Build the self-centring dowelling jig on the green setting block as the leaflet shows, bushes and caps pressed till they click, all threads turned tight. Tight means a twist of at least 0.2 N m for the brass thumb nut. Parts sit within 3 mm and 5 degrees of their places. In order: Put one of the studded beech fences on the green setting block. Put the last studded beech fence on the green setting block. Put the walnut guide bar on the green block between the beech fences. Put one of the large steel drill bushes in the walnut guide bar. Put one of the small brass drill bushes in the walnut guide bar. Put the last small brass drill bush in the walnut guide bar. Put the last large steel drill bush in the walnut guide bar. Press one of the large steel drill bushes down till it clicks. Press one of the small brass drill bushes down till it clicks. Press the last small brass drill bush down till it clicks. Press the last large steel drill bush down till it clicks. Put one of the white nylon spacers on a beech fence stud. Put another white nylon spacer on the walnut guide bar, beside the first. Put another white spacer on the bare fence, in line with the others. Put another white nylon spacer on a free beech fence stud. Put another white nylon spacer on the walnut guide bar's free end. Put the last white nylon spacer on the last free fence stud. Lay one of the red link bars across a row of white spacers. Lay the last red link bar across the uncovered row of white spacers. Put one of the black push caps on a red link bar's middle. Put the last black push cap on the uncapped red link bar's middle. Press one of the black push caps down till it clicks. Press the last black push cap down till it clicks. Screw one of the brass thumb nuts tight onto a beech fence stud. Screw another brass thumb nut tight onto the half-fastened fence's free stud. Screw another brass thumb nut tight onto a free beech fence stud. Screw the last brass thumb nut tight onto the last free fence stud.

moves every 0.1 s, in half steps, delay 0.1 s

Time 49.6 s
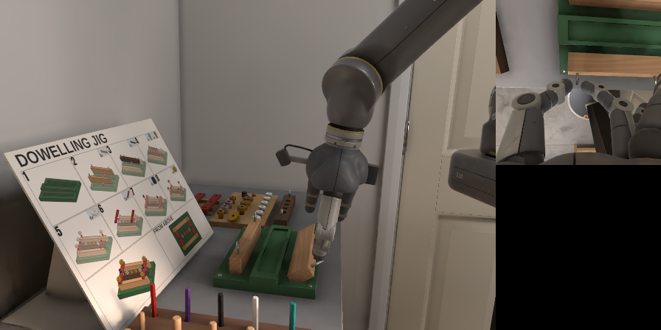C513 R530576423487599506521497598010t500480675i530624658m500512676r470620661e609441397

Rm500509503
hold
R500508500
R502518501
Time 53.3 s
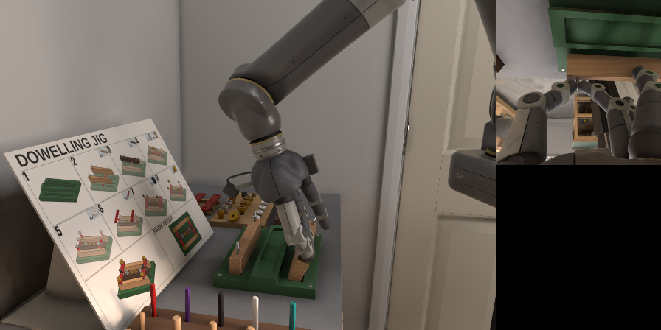C513 R524578425540592496519497598001t500486675i530595676m500510678r470595676e573459402

R481506506495500477500
R483508505496500482500
R489512502498502489500
R495514502
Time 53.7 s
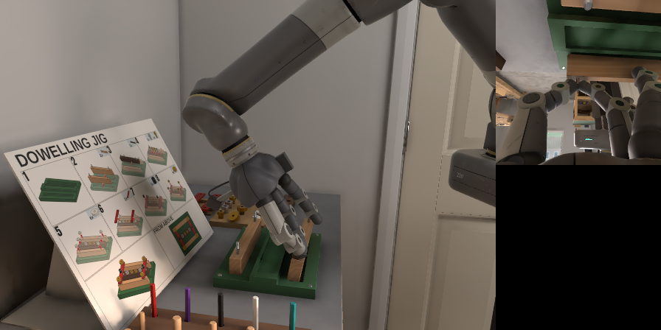C513 R520578425556582492518498598001t500486675i530595676m500510678r470595676e561467408

R497518501502500501500
R497518501
R497518503
hold
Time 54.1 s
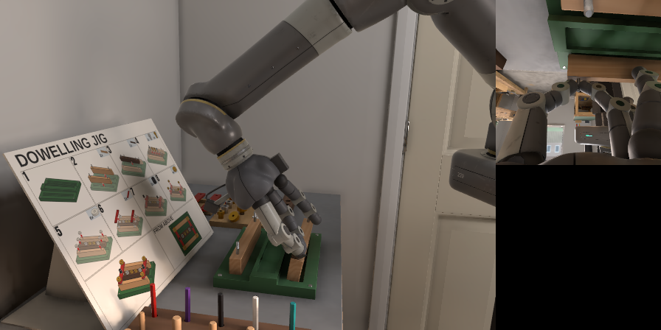C513 R520578425558581490518498598000t500487674i530595676m500511678r470595676e559469410

hold
R497508501502500501500
R499502502500500500500
R503500499
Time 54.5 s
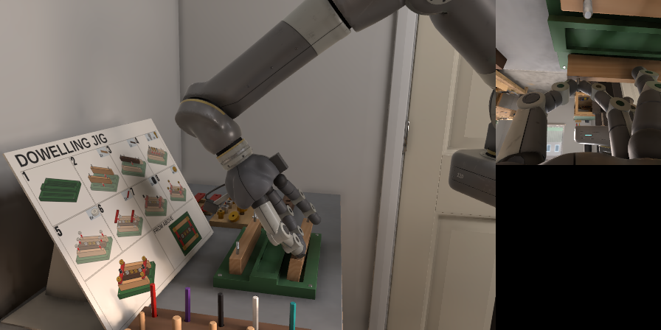C513 R520578425558581490518499598001t500486674i530595676m500510677r470595676e559468410

R507500498
R510500497
R510500497
R504502499
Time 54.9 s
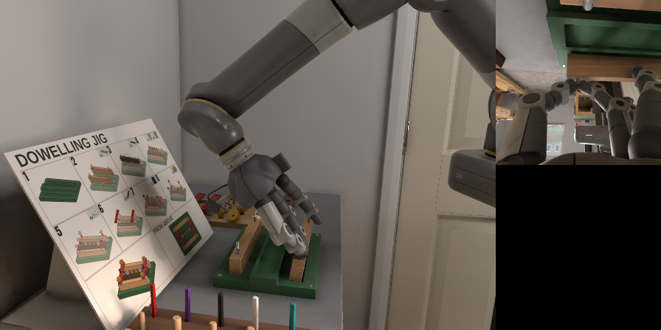C513 R521578425558581490519499598001t500486675i530595676m500510677r470595676e560467410

R501504498
R498506499501500498500
R498506499499500496500
hold
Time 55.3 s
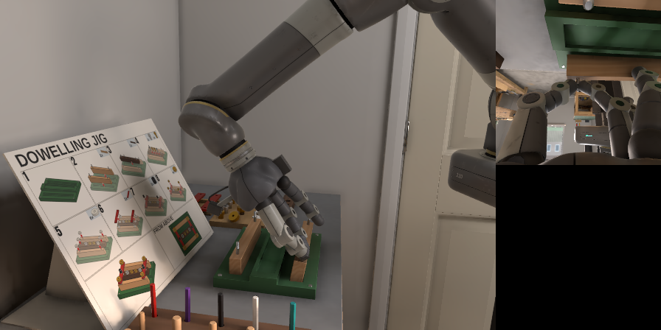C513 R521579425559580490518498598001t500486675i530595676m500510677r470595676e560468409

hold
hold
R496502499499500496500
R494504500498500489500
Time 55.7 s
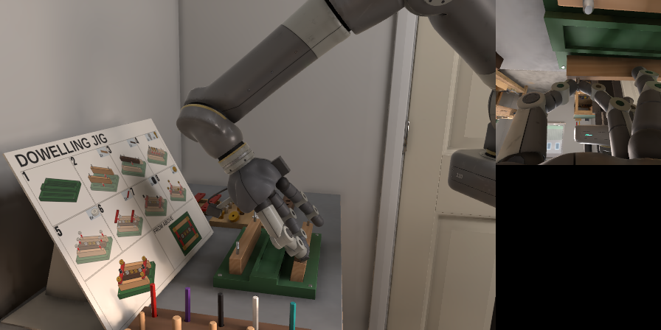C513 R521579425560579490518498598001t500486675i530595676m500510677r470595676e559469410

R491506501496500486500
R491506501496500488500t500507498m500490496
R496504501497500490500
R498504499498500493500
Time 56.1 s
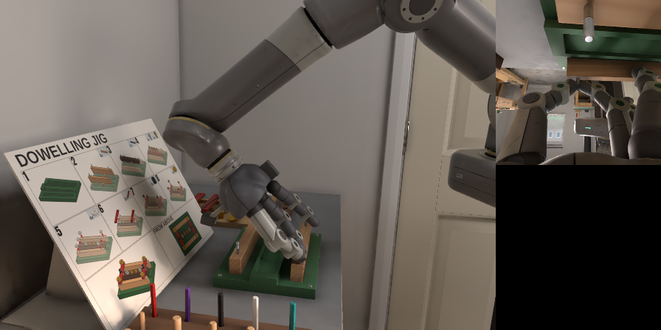C513 R520580425568573488518499598001t500486675i530595676m500510678r470595676e553475414

R497502501
hold
hold
Rt500505498m500492497
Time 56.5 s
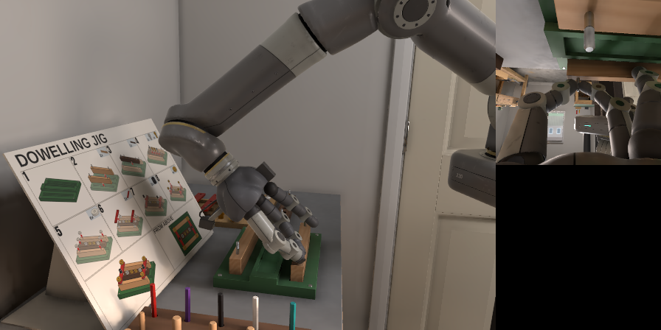C513 R519580425569572488518499598001t500486675i530595676m500510678r470595676e552476415

Rt500502499m500497499
Rt500499500m500501500
Rt500498500m500502500
Rt500497500m500503500
Rt500496500m500504500
Rt500491500i500514492m500509500r500514492
Rt500493500i500519489r500517491
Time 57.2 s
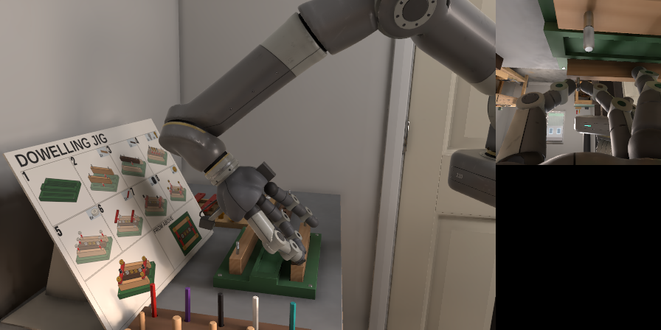C513 R519580425569572488518499598008t500483675i530595676m500514678r470595676e552476415

Ri500520488r500517490
Ri500517488r500516489
R500498500i500511491r500512490
R500488500i500508494r500510492
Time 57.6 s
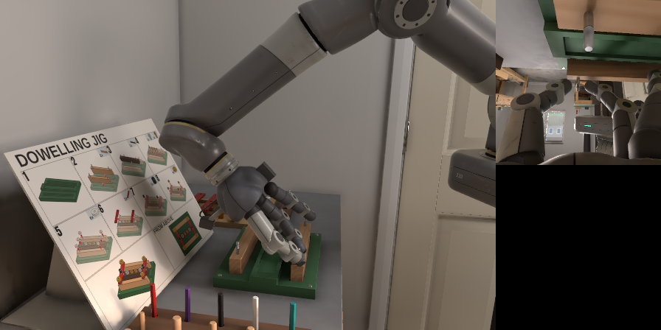C513 R519580425569572488518499598022t500477676i530616664m500521678r470614666e552476415

R500478500
R500472500i500502498r500503497
R500474500501500498500
R500486500r500501499
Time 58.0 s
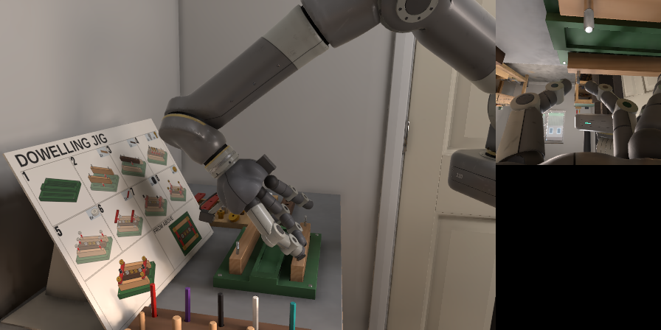C513 R519575425569572488518499598022t500476676i530624658m500522678r470623658e553473415

R500496500r500505496
Rr500505496
Rr500502498
Rm500501500
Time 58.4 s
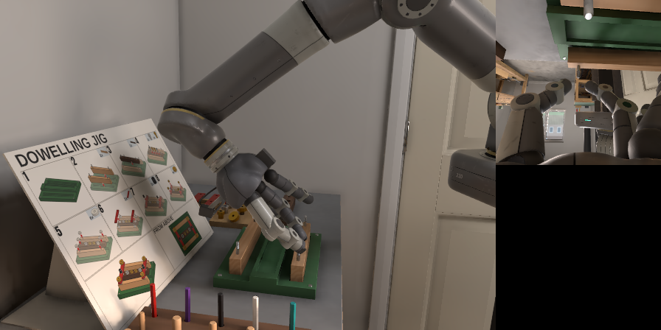C513 R519574425569571488518499598022t500476676i530624657m500522678r470625657e553473415

Rt500490504i500496504m500510503r500495504
Rt500467508i500485512m500532506r500488509
Rt500445505i500474518m500548504r500477515
Rt500445498i500471517m500557497r500481511
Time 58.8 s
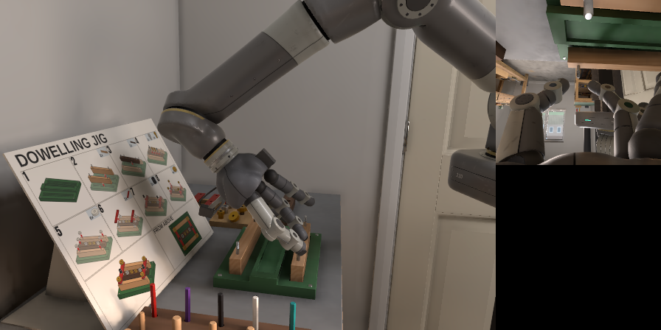C513 R519574425569571488518499598043t500467679i530620661m500533682r470616664e553473416

Rt500457493i500479511r500489506
Rt500475493m500523495
Rm500508497
Rt500496498
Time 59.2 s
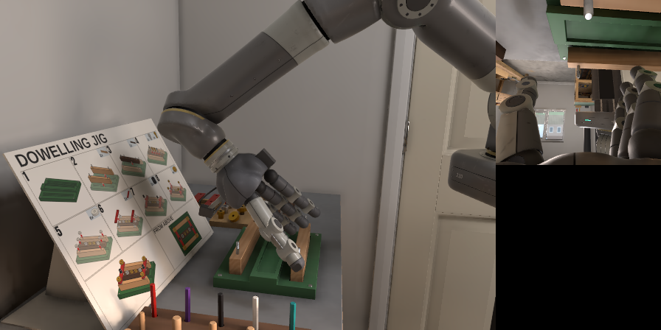C513 R519574425569571488518499598153t500412678i530592678m500588679r470591680e553473416

R501498503t500503499i500495500m500496499r500496498
R500492511499498502500t500512499i500488500m500489500r500489498
R500488523501492504500t500510499i500488500m500489500
R502488549501484509500t500509499i500489500m500489500r500494498
